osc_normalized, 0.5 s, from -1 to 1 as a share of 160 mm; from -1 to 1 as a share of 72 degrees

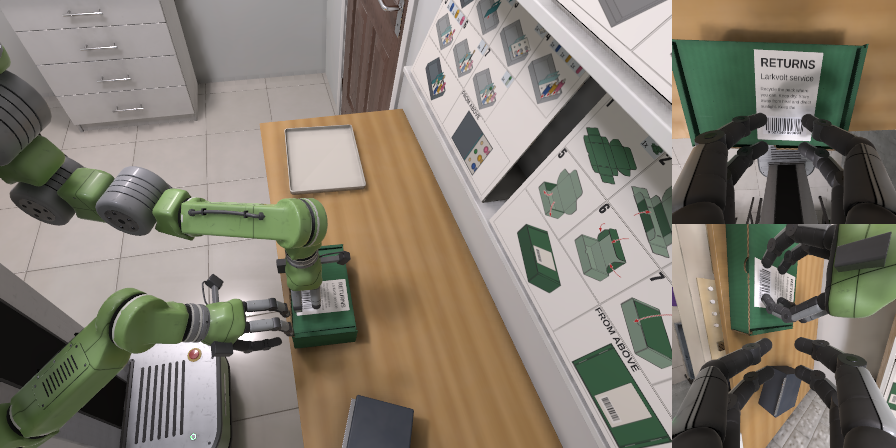R 463 -94 159, 79 6 -61, 61 4 79, 24, tips 18 -20 147, 18 20 146, -18 20 147, -18 -20 147. L 525 1 95, 2 0 -100, -6 -100 0, 37, tips 19 27 147, 18 -27 147, -18 -26 147, -18 26 147. Base. Camera 489 -375 862, 14 57 -81, 98 -19 4

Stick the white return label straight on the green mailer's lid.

[0.000, 0.000, 0.000, 0.000, 0.000, 0.000, 0.62, 0.000, 0.000, 0.000, 0.000, 0.000, 0.000, 0.000, 0.000, 0.000, 0.000, 0.000, 0.000, 0.086, 0.596, 0.320, -0.017, -0.121, -0.066, 0.43, 0.000, 0.000, 0.000, 0.000, 0.008, -0.001, 0.000, 0.000, 0.000, 0.000, 0.000, 0.000, 0.000, 0.000, 0.000]
